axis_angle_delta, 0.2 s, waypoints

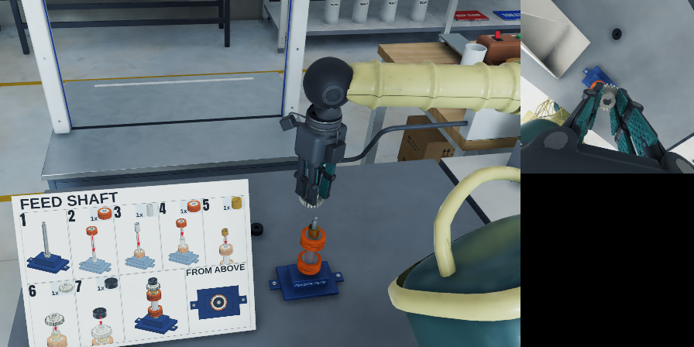R 556 -268 231, 1 0 -100, 0 -100 0, 23. Base. Camera 42 306 850, 60 -51 -61, -62 -78 4

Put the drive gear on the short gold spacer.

position: -2.3 1.3 1.3; rotation: -0.24 0.96 0.14 0.3; gripper: 1.4
base: 0.0 0.0 0.0
